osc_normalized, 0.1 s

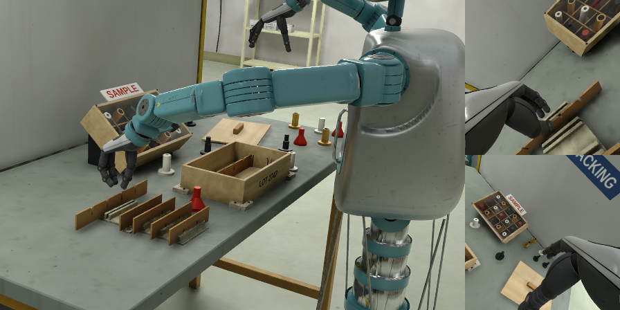R 452 -350 348, 0 0 -100, 100 0 0, 96, tips 15 -12 123, 21 106 124, 4 106 125. L 628 306 76, 1 0 -100, -99 14 -1, 15, tips 15 -32 124, 24 -62 125, 7 -62 125. Base. Camera -40 1622 628, 27 -91 -30, -95 -31 8

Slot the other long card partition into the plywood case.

[0.000, 0.000, 0.000, 0.000, 0.000, 0.000, -1.00, 0.000, 0.000, 0.000, 0.000, 0.000, 0.000, 0.000, 0.000, 0.000, 0.008, 0.015, -0.018, 0.000, 0.000, 0.000, 0.68, 0.000, 0.000, 0.000, 0.000, 0.000, 0.000, 0.000, 0.000, 0.000, 0.000, 0.000, 0.000]
